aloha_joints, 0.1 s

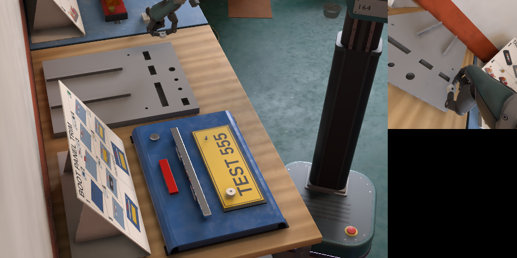R joints 73 140 -134 96 -35 -3 140, -33 -651 86, 0 -1 -100, 51 -86 1, 10, tips 18 29 107, 18 63 108, 7 44 63, -10 42 56, -22 42 51. Torso joints 761. Base. Camera 1623 -111 1271, -71 -18 -68, -26 97 1
[1.279, 2.447, -2.335, 1.675, -0.604, -0.048, 2.444, 0.11, 0.018, 0.029, 0.107, 0.018, 0.063, 0.108, 0.007, 0.044, 0.063, -0.010, 0.042, 0.056, -0.022, 0.042, 0.051, 0.761, 0.000, 0.000, 0.000]

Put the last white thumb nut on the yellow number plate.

[1.099, 2.354, -2.290, 1.843, -0.577, -0.221, 2.549, 0.00, 0.017, 0.032, 0.105, 0.019, 0.056, 0.105, 0.007, 0.045, 0.063, -0.011, 0.044, 0.055, -0.022, 0.042, 0.050, 0.760, 0.000, 0.000, 0.000]
